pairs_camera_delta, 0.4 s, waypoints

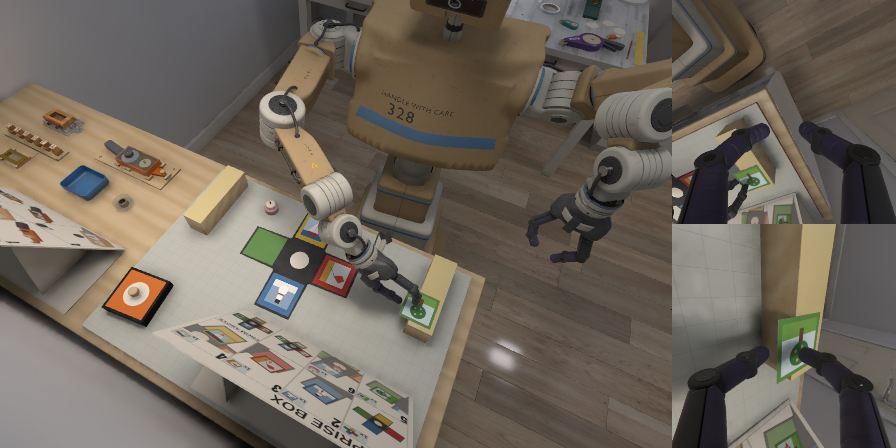R 152 165 789, 62 65 44, 65 -10 -76, 29, tips 0 -23 146, 0 22 147. L 414 49 708, -2 54 84, 64 65 -40, 28, tips 0 23 146, 0 -22 147. Base. Camera 831, 2 -54 -84

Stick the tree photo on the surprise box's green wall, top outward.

R: position x=+7 y=+5 z=+0 rotation rx=-0.2 ry=+0.1 rz=+0.1 grip=-18 thumb thumb_x=+0 thumb_y=+9 thumb_z=+0 index index_x=+0 index_y=-10 index_z=+0 | L: position x=+0 y=+0 z=+0 rotation rx=+0.0 ry=+0.1 rz=+0.0 grip=+1 thumb thumb_x=+0 thumb_y=+0 thumb_z=+0 index index_x=+0 index_y=+0 index_z=+0 | base forward=+0 left=+0 turn_left=+0.0
